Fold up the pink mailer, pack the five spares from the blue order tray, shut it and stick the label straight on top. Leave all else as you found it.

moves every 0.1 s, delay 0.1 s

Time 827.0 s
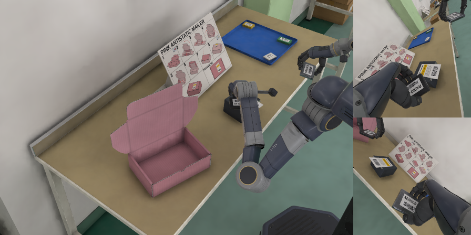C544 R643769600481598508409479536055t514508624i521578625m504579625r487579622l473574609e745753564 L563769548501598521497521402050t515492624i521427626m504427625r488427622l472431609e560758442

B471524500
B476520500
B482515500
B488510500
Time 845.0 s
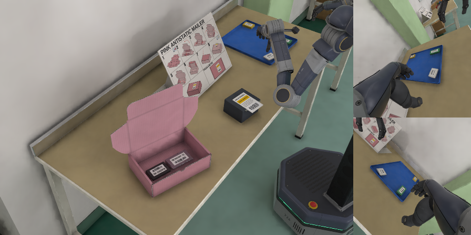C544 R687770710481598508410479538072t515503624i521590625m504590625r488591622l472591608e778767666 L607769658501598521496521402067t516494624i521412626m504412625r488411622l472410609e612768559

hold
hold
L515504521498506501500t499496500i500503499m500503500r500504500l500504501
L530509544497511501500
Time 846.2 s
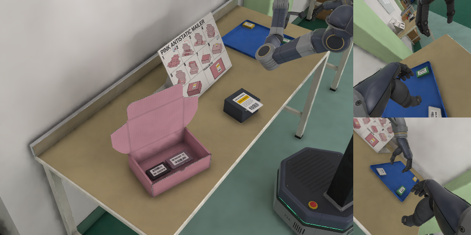C544 R687769710481598508410479537072t515503624i521590625m504590625r488591622l472591608e778767666 L639780708503600506455507411060t515490624i521416625m504416625r488415622l472413610e600750612

L532518546498512501500
L526527537499510501500
L516536522500506501500
L506538509
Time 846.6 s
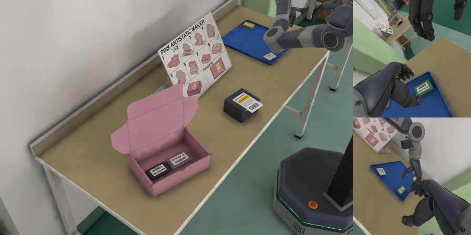C544 R688770710481598508410479538072t515503624i521590625m504590625r488591622l472591608e778767665 L650794725501600502442502419060t515490624i521416625m504416625r488415622l472413610e612746629

L500526501
hold
hold
hold
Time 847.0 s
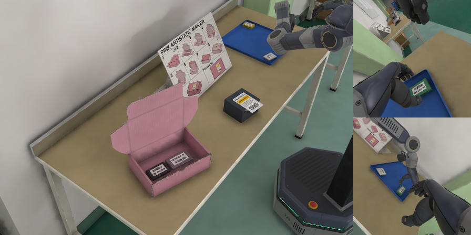C544 R687769710481598508410479537072t515503624i521590625m504590625r488591622l472591608e778767665 L650798725502600503442503419060t515490624i521416625m504416625r488415622l472413610e614748629

L500508498
L499517497
L499519497
L500515498
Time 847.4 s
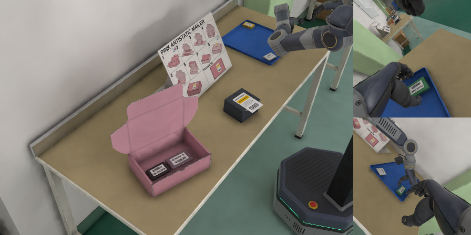C544 R687770710481598508410479538072t515503624i521590625m504590625r488591622l472591608e778767665 L650804725502600503442503419060t515490624i521416625m504416625r488415622l472413610e615751628

L500513498
L500511498
hold
L500502499
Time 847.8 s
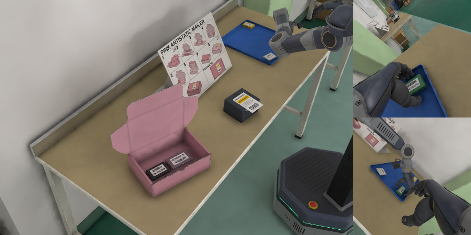C544 R687769710481598508410479537072t515503624i521590625m504590625r488591622l472591608e778767665 L650808725501600503442503418060t515491624i521416625m504416625r488415622l472413610e617752628

hold
hold
Lt500495500i500505500m500504500r500504500l500503500
Lm500505500r500505500l500504500
Lt500494500i500505500m500505500r500505500
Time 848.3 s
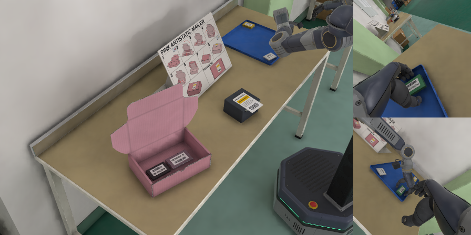C544 R687769710481598508410479537072t515503624i521590625m504590625r488591622l472591608e778767665 L650808725501600502442503418057t515491624i521420625m504419625r488418622l472416610e617752628

Li500505500m500505500r500505500l500503500
Li500505500m500505500r500505500l500504500
Li500505500m500505500r500506500
Lt500499500i500505500m500505500r500506500l500503500
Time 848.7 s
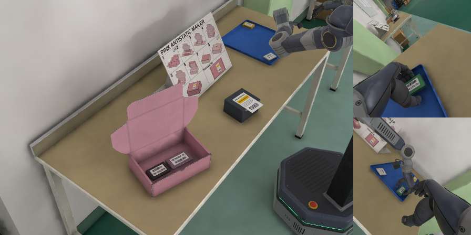C544 R687769710481598508410479537072t515503624i521590625m504590625r488591622l472591608e778767665 L650808725501600502442502418050t515490624i521426625m504425625r488425622l472421610e617752628

Li500505500m500505500r500506500l500504500
Li500504500m500505500r500506500
Li500504500m500505500r500506500l500504500
Li500504500m500505500r500506499l500504500
